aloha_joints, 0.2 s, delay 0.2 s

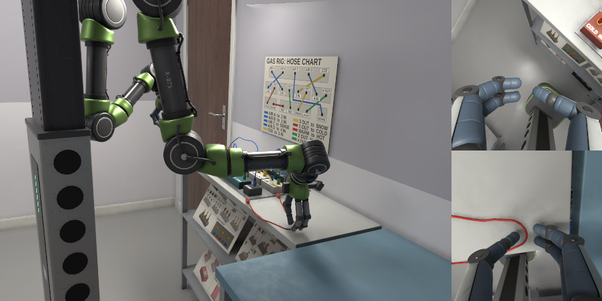R joints 28 4 90 40 -100 81, 460 -345 873, 2 0 -100, -26 -97 -1, 22, tips 0 -20 146, 12 19 147, -12 19 147. L joints 26 -14 140 27 -110 100, 359 341 1058, 11 33 -94, 48 -84 -24, 16, tips 0 17 130, 12 -16 131, -12 -16 130. Torso joints 743. Base. Camera -279 -1016 1334, 56 79 -24, 82 -57 3
[0.452, -0.246, 2.452, 0.475, -1.912, 1.749, 0.13, 0.000, 0.017, 0.130, 0.012, -0.016, 0.131, -0.012, -0.016, 0.130, 0.495, 0.061, 1.571, 0.700, -1.752, 1.422, 0.17, 0.000, -0.020, 0.146, 0.012, 0.019, 0.147, -0.012, 0.019, 0.147, 0.743, 0.000, 0.000, 0.000]

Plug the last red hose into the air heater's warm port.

[0.449, -0.244, 2.450, 0.474, -1.912, 1.750, 0.13, 0.000, 0.018, 0.130, 0.012, -0.016, 0.131, -0.012, -0.015, 0.131, 0.495, 0.064, 1.545, 0.697, -1.733, 1.406, 0.18, 0.000, -0.020, 0.146, 0.012, 0.019, 0.147, -0.012, 0.019, 0.147, 0.743, 0.000, 0.000, 0.000]
